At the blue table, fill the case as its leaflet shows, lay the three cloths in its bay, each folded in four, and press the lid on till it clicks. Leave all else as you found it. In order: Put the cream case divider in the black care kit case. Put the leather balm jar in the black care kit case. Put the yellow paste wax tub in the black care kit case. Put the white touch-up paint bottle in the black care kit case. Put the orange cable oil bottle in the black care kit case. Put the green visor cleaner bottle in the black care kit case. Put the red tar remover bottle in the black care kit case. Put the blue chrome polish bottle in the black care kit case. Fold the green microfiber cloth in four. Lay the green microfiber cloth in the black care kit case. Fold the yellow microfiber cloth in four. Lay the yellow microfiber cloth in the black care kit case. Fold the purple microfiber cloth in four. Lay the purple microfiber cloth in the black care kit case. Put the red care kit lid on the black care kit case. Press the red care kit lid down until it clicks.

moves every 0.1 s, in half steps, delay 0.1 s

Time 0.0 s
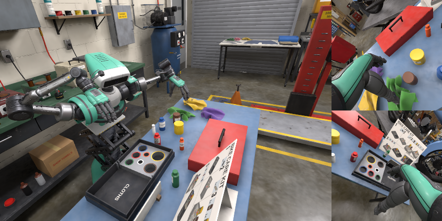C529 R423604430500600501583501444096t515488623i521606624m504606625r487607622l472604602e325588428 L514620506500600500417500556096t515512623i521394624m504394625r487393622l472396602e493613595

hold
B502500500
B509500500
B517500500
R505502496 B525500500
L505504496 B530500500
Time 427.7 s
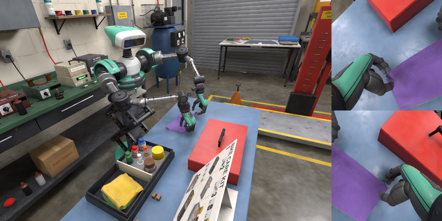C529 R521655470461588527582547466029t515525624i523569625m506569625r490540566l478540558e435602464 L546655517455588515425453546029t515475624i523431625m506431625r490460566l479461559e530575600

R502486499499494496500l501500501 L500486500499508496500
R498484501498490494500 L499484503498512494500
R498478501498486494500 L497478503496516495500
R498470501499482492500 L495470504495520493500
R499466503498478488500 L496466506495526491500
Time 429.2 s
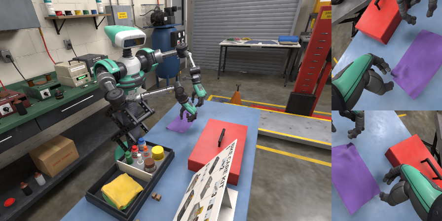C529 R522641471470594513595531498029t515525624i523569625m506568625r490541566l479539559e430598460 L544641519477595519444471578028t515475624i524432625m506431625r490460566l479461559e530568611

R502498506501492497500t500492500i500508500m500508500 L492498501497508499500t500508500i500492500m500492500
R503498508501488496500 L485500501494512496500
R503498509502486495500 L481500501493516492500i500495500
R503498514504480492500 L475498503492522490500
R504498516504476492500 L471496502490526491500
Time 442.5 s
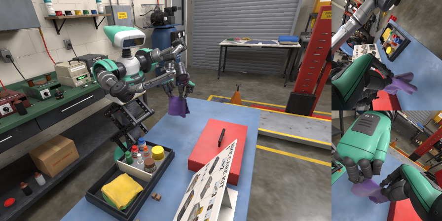C529 R518608476489599509547497588000t516535625i527548625m502548624r490543556l478542551e438589462 L501607484527594481548504588000t514464625i526453625m507449627r490457556l478458551e522556595

B502463500
B503456500
B503451500
B503446500
B504442500
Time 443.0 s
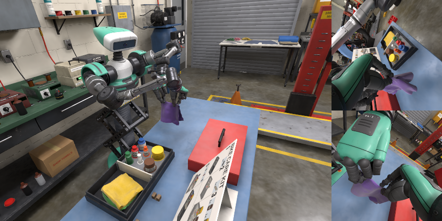C529 R506608455489599510547497588000t516535625i527548625m502548624r490543556l478542551e428589444 L489607464527594481548503588000t514464625i526453625m507449627r490457556l478458551e512556577

B504438500
B504436500
B504434500
B505434500
B504435500
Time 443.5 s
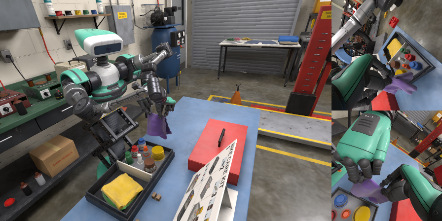C529 R488608426490599510547496588000t516535625i527548625m502548624r490543556l478542551e410589416 L471607435527594481548503588000t514464625i526453625m507449627r490457556l478458551e495556548

B504438500
B504441500
B504444500
B503449500
B503455500
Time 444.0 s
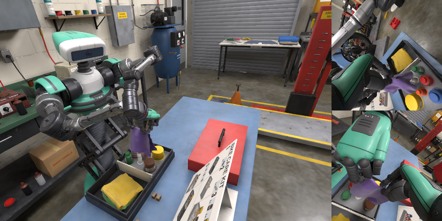C529 R472608398490599510547496588000t516535625i527548625m502548624r490543556l478542551e394589387 L455607406527594482548503588000t514464625i526453625m507449627r490457556l478458551e478556519

B502461499
L502500506 B502468499
B502476500
B501483500
B500491500
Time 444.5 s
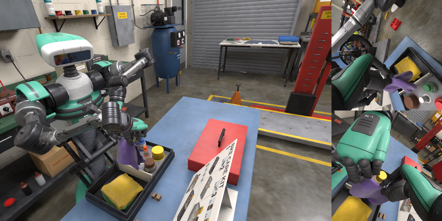C529 R462608382490599510547496588000t516535625i527548625m502548624r490543556l478542551e383589370 L445607391528594482548503588000t514464625i526453625m507449627r490457556l478458551e468556502

hold
hold
hold
hold
hold
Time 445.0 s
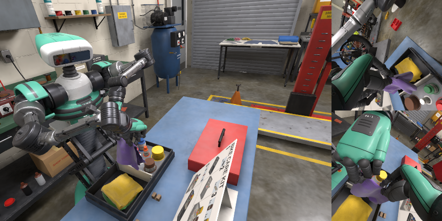C529 R462608382489599510547497588000t516535625i527548625m502548624r490543556l478542551e382589368 L445607391527594481548503588000t514464625i526453625m507449627r490457556l478458551e466556500

hold
hold
hold
hold
L500500500
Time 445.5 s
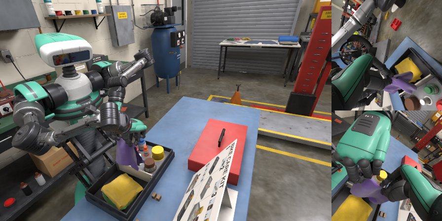C529 R462608381490599510547496588000t516535625i527548625m502548624r490543556l478542551e382589368 L445607390527594481548503588000t514464625i526453625m507449627r490457556l478458551e466556500

hold
hold
hold
hold
hold
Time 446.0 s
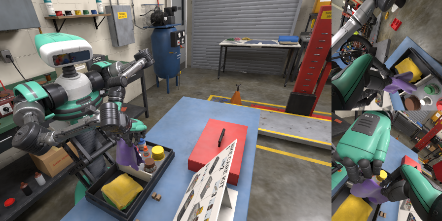C529 R462608381490599510547496588000t516535625i527548625m502548624r490543556l478542551e382589368 L445607390527594482548503588000t514464625i526453625m507449627r490457556l478458551e466556500

hold
hold
hold
hold
R500500500
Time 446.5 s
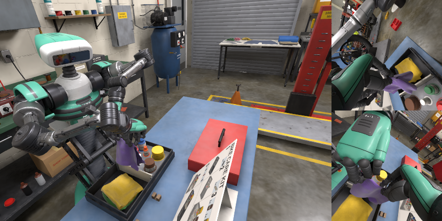C529 R462608381490599510547496588000t516535625i527548625m502548624r490543556l478542551e382589368 L445607390527594482548503588000t514464625i526453625m507449627r490457556l478458551e466556500

R501506502 L499506503
R501512502 L499512503
R499520503 L501522504
R499528503 L502530506
R501536504 L500538506
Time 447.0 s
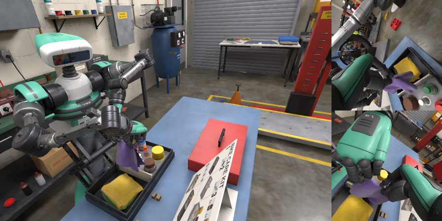C529 R462611382489599510547496588000t516535625i527548625m502548624r490543556l478542551e382590368 L445610390527594482548503588000t514464625i526453625m507449627r490457556l478458551e467557500

R502540506 L500542506
R502542506 L500544506e505512502
R502542506 L500544506e503506503
R500542506 L498542507
R499540504 L498540505
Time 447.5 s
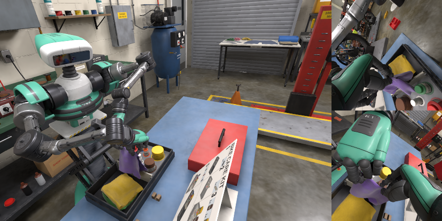C529 R462622383490599510547496588000t516535625i527548625m502548624r490543556l478542551e380596368 L445621392527594482548503588000t514464625i526453625m507449627r490457556l478458551e468560500

R497536499 L496538499
R495528491 L493530492
R488518479 L488520479
R482510468 L482510468
R480504463 L478506463
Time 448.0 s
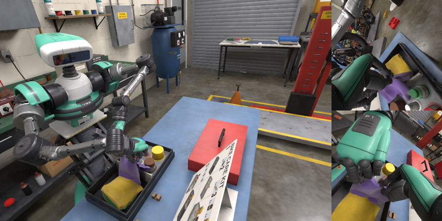C529 R460630381490599510547497588000t516535625i527548625m502548624r490543556l478542551e378600367 L444629389527594482548503588000t514464625i526453625m507449627r490457556l478458551e468563497

R479504461 L477506461
R482506462 L478508463e482502457
R483510466 L481512465e481500460
R483514466 L481516466e484510463
R481520466 L479520467e485514465
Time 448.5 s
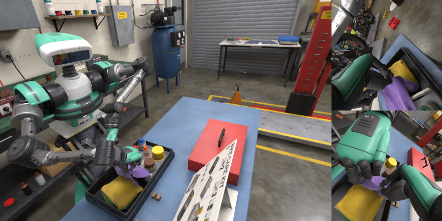C529 R455633371490599510547496588000t516535625i527548625m502548624r490543556l478542551e374600365 L438632379528594482548503588000t514464625i526453625m507449627r490457556l478458551e464564486

R484522468 L482522468
R485522469 L482522468
R485526471 L483526470
R486528473 L484530474
R490530478e495500498 L485532478
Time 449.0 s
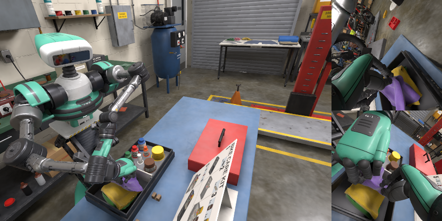C529 R451639363490599510547496588000t516535625i527548625m502548624r490543556l478542551e371602364 L434638371527594482548503588000t514464625i526453625m507449627r490457556l478458551e460569477

R491532480 L486534480
R492530484500500500500 L489532483
R493530486 L491530486
R497522491 L494522489
R498514494 L495516493
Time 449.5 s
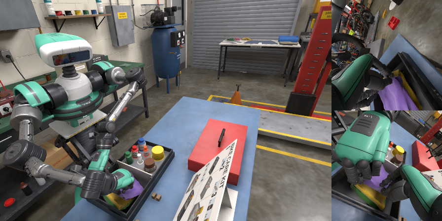C529 R448648358489599510547496588000t516535625i527548625m502548624r490543556l478542551e370604364 L431647366527594482548503588000t514464625i526453625m507449627r490457556l478458551e457574471

R499506496
L498502501
hold
R501498502
hold
Ri492487494m503491494 L498500501
R500500500t501522491i495492496m503496496r500499502l500499501 L498502501t503476490i496506497m498510493r500501502l500501501
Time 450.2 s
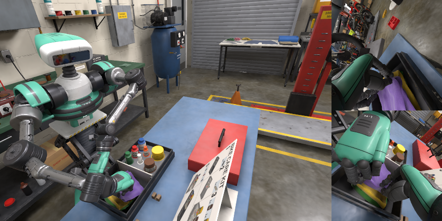C529 R448649357489599510547497588000t516535625i527548625m502548624r490543556l478542551e370604364 L431648366527594482548503588000t514464625i526453625m507449627r490457556l478458551e456576470

R500504500t500506497i497505500m503506499r500498506l501499502 L498504501t502493496i498494500m499497497r500502505l500501503
Rt499495499i497514500m503514501l501498507 L500504500t501505499i499486501m499488499r500504507l501503506
R500502500t499492500i498513500m502515502 L500504500t501508500i500484501m500487500r500502508l501502507
Rt499490501i499513499m502513502r500500502l500499505 Lt501511501i499486500m500489501
Rt499495501i499506500m501505501r500500502l500499503 Lt500505500i499494499m500496500
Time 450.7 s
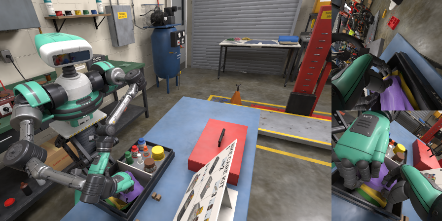C529 R448650357490599510547497588015t515532624i524561625m506562625r490541562l479540557e370605364 L431649366527594482548503588015t515468624i525438626m506437625r490460564l479461558e456576470

R501496502i499502500r500500502 L500494500t500501500i499499500l500500501
R501492502r500500502 L500492500i500502500m500501500r500500501
R500488500t500501500m500499500r500500502 L500488500
R498484501r500500502 L501484502
R498478501 L501478502
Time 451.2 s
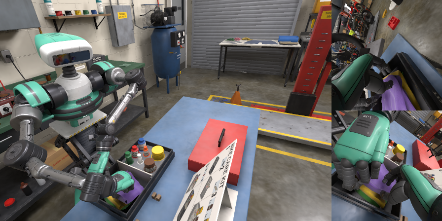C529 R448648357489599510547497588021t515529624i523565625m507565625r490540565l479539560e370604364 L431648365527594482548503588020t515471624i524436625m506435626r490460566l479461559e456576470

R500472500 L498472501
R500468500 L498468501
R498464501 L500464500
R498462501 L500462500
R500460500 L500462500
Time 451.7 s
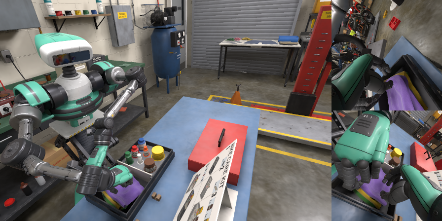C529 R448640357490599510547496588021t515529624i523565625m507564625r490540566l479539560e370602363 L431639366527594482548503588020t515471624i524436625m506435626r490460566l479461559e457573472

R500464500 L500464500
R501468502 L498468501
R501476502 L498476501
R500484500 L500482500
R498492501
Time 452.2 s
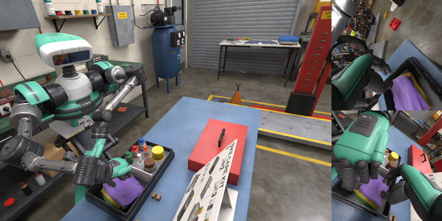C529 R448632357490599510547496588021t515529624i523565625m507564625r490540566l479539560e371598363 L431631366527594482548503588020t515471624i524436625m506435626r490460566l479461559e457570473

hold
R500500500
hold
L501498502t500503500i500497500m500497500
R497496497500502500500 L503494509501496502500t500508500i500491500m500492500
R492494495501506502500 L509486518499492503500t500512500i500488500m500489500
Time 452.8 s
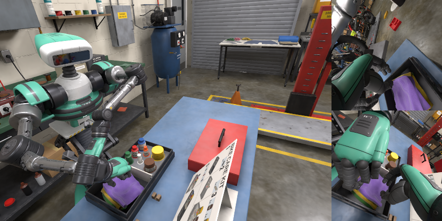C529 R448632357489599510547496588021t515529624i523565625m507564625r490540566l479539560e371598363 L431631366527594482548503588022t515472624i524435625m506434626r490460566l479461559e457569473

R488490490501510502500 L515478531498488505500e515474531
R484486487501514504500 L520474542499484509500e519468540
R479482482502518506500e472492487 L528464554500478511500t500502500
R473482480502522506500 L532458563500472513500
R472476476502524506500 L539454567500470513500
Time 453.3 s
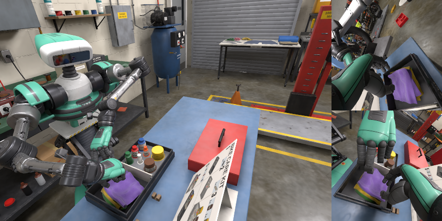C529 R444628354487598512558497581021t515529624i523565625m507564625r490540566l479539560e366598361 L436624376523596484533507594044t515483624i524424625m506424626r490460566l479461559e461563482

R470478477502524506500 L544462569498468513500
R472478476502524506500 L552468566496468512500
R472480476502524506500 L558474564495470508500
R471484479504524505500 L564482559493470505500e514494574
R470488481506524504500 L572488557492470503500e510494573
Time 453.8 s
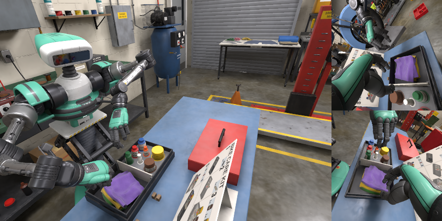C529 R436623347486597517575499566021t515529624i523565625m507564625r490540566l479539560e357596357 L450615394517598486504513599044t515483624i524424625m506424626r490460566l479461559e468558503

R469494486507524502500 L575494553491470503500e509504571
R470500488510522498500 L577496553490470502500e508512569
R471506491512522498500 L577498553492470503500e507518566
R472506493512522498500 L577496553491470503500e500512559
R471508496510522498500 L579498552490468502500
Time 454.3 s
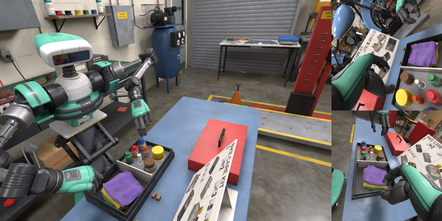C529 R428622344490595528588494548021t515529624i523565625m507564625r490540566l479539560e344598355 L470613409519597482476522595044t515483624i524424625m506424626r490460566l479461559e470559522

R468508495510522498500 L577496553490470502500
R468510495512524498500 L577496553491470503500
R470508494511524496500 L577496553491470503500
R471508496511522496500 L579498552490470502500
R471508496512522498500 L579498548490470502500e492512537
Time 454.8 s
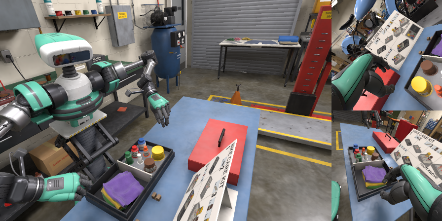C529 R420625343500592539596488527021t515529624i523565625m507564625r490540566l479539560e329598356 L492613423522595479450529581044t515483624i524424625m506424626r490460566l479461559e470565537

R470510494512522498500 L579500541490468502500
R470510494511522496500 L581502534490470502500
R470510494512522498500 L581510528492474501500
R470508494510522498500 L582512521495478498500
R471508496510522498500 L586516513497482497500
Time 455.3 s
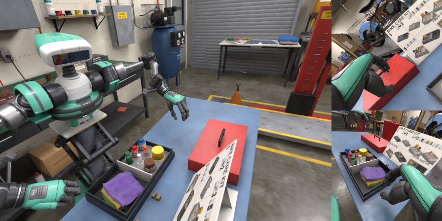C529 R413627342511587547599484505021t515529624i523565625m507564625r490540566l479539560e314594359 L514614432526594477430535563044t515483624i524424625m506424626r490460566l479461559e469569543

R471510496512522498500 L587518504496484495500e510502475
R469510496512524498500 L587522498498484494500
R468510495511524496500 L587522494498484494500
R471506496511522496500 L586522492496484495500
R473508497510520498500 L582522491496484495500
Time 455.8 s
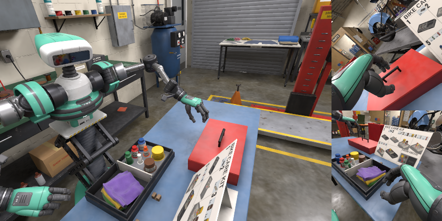C529 R405629341525582552597482482020t515529624i523565625m507564625r490540566l479539560e302583364 L538620433532592479423539550044t515483624i524424625m506424626r490460566l479461559e472571536

R476508498508516499500 L571520491498486494500
R480506499508514497500 L557516494499490496500e505508462
R487502498506510498500 L540510494499492496500e504504469
R490500497504506499500 L526506497
R494502500 L512504498499498498500
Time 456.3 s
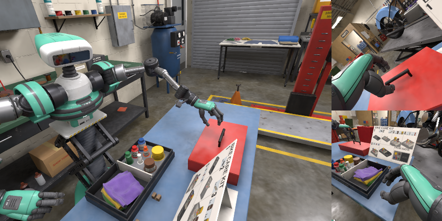C529 R400631341533578553593483468020t515529624i523565625m507564625r490540566l479539560e297575368 L553624431537591481419542542044t515483624i524424625m506424626r490460566l479461559e474575524

R498500501500502500500 L504500499
hold
hold
L504504499t500496500i500503500m500503500
L509510497i500501500m500502500
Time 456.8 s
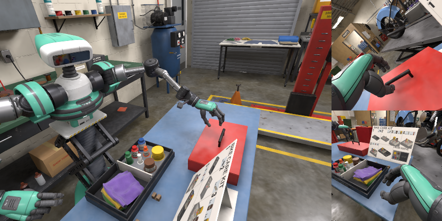C529 R400631341534578553593483467020t515529624i523565625m507564625r490540566l479539560e297574368 L555625431538591481419542541044t515483624i524424625m506424626r490460566l479461559e474575523

L515520494t501487498i500506499m500506498r500500498l500499499
L519526493t500497500i500503500m500503500r499500500l501500500
L522532490t501491498i500505499m500505498r500500499l500500499
L524536489t500504501i500500501m500500501r500500501l500500501
L520538491
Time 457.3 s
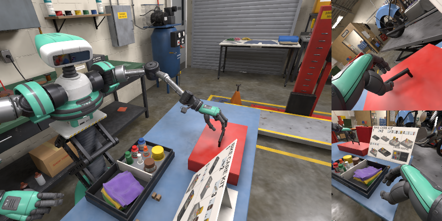C529 R400631341533578553593483467020t515529624i523565625m507564625r490540566l479539560e297574368 L560632429538591481419542541028t515473623i524429625m506430624r490460565l479461559e475579518

L516534492
L512526493
L509522495
L508516497
L506512498
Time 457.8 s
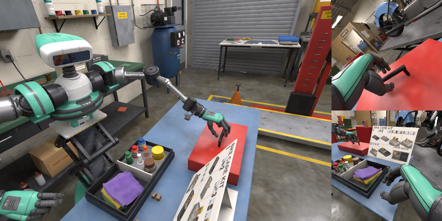C529 R400631341533578553593483467020t515529624i523565625m507564625r490540566l479539560e297574368 L563640428538591481419542541034t515478624i524428626m506429625r490460566l478461560e474584512

Le499496492
L500500500500498500500
hold
hold
Lt500497500i500505500m500503500
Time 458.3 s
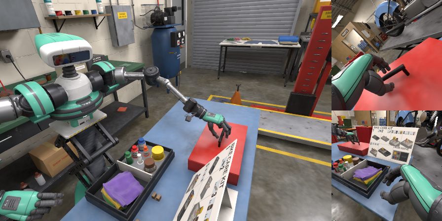C529 R400631341533578553593483467020t515529624i523565625m507564625r490540566l479539560e297574368 L564641427538591481419542541034t515478625i524428626m506429625r490460566l478461560e474584510

Lt500494500i500507500m500505500
Li500507500m500505500
Lt500495500i500507500m500505500
Lt500495500i500507500m500505500
Li500507500m500505500
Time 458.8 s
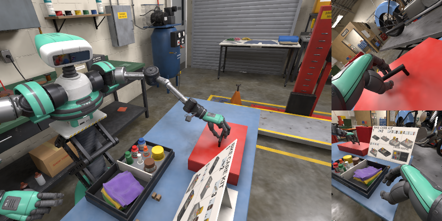C529 R400631341533578553593483467020t515529624i523565625m507564625r490540566l479539560e297574368 L564641427538591481419542541020t515471625i524437626m506435626r490460566l478461560e474584510

Lt500496500i500507499m500506500
Lt500495500i500507499m500506500
Lt500495500i500502499m500506500
Lt499495500m500506500
Lt499500500m500506500
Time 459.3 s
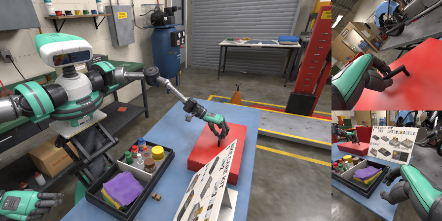C529 R400631341533578553593483467020t515529624i523565625m507564625r490540566l479539560e297574368 L564641427538591481419542541007t515466625i524444626m506444626r490460566l478461560e474584510

Lt500493498i499504499m500503498
Lt502480492i498511496m499509494r500500498l501500498
Lt504467485i497516494m498514491r500500497
Lt505465482i496517493m498516491l501500497
Lm500515491r500500497l501500497
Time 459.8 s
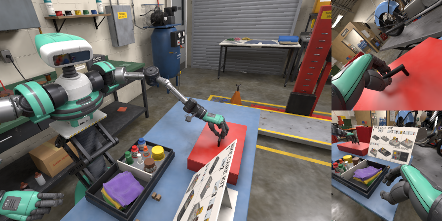C529 R400631341533578553593483467020t515529624i523565625m507564625r490540566l479539560e297574368 L564641427538591481419542541000t515457622i524447624m503450623r490460564l479461558e474584510

Lt504476487i496516492m501509495r500500497
Lt503478488i497518491m499509494l501500498
Lt504476487i499518492r500500497l500500498
Lt503474486m498509495l500500498
Lr500499497l500500498
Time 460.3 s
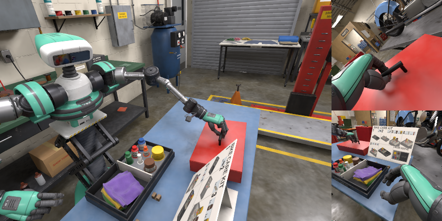C529 R400631340533578553593483467020t515529624i523565625m507564625r490540566l479539560e297574368 L564641427538591481419542541000t517454621i519446625m507453621r490460560l479461554e474584510

Ll500499498
Lr500499498
Lr500499498
Ll500499499
Lr499499499
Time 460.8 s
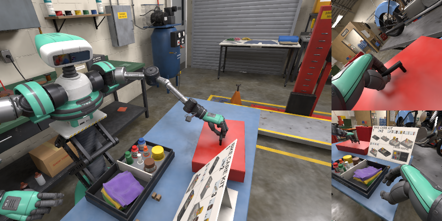C529 R400631341533578553593483467020t515529624i523565625m507564625r490540566l479539560e297574368 L564641427538591481419542541000t516454621i517446625m505454621r490459557l479460552e474584510

Lr499499499l500499499
Lr499498499
hold
hold
hold
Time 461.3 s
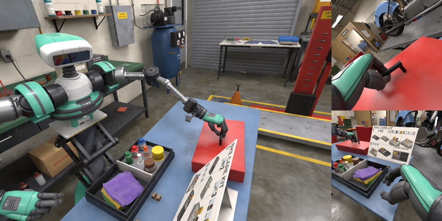C529 R400631341533578553593483467020t515529624i523565625m507564625r490540566l479539560e297574368 L564641427538591481419542541000t516454621i517445625m505454621r489457556l478458551e474584510

L498496501
L498494501
hold
hold
hold
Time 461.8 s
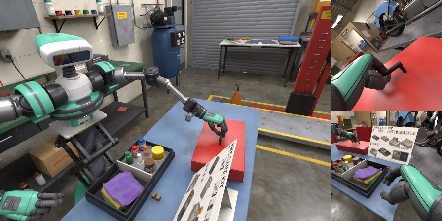C529 R400631341533578553593483467020t515529624i523565625m507564625r490540566l479539560e297574368 L564640427538591481419542541000t516454621i517445625m505454621r489457556l478458551e474584510

L499494503
L498492505
L499486509
L500482511500502500500
L498476513
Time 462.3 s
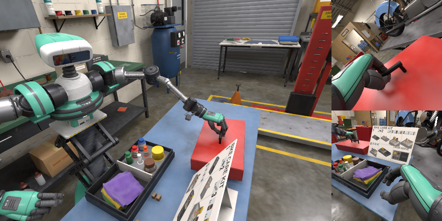C529 R400631340533578553593483467020t515529624i523565625m507564625r490540566l479539560e297574368 L564639428538591481419542541000t515454621i517445625m505454621r489457556l478458551e474584511

L495472515500502500500
L492470518498502501500
L485474518
L480474522500502500500
L476476522500504500500
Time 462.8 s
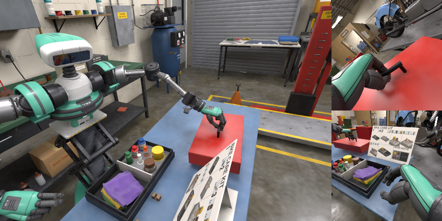C529 R400631341533578553593483467020t515529624i523565625m507564625r490540566l479539560e297574368 L562632433537591480420543542000t516454621i517445625m505454621r489457556l478458551e475580518

L474478522500504500500
L474478522
L476478522500502500500e493480534
L475476520500504500500e495484532
L477480519e493490532
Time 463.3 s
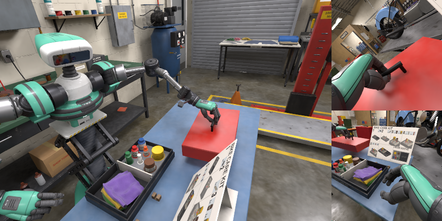C529 R400631341533578553593483467020t515529624i523565625m507564625r490540566l479539560e297574368 L555627438537590479421543544000t516454621i517445625m505454621r489457556l478458551e474577529

L479484518501502502500
L484482514
L485488512500502500500
L488490509
L494492507
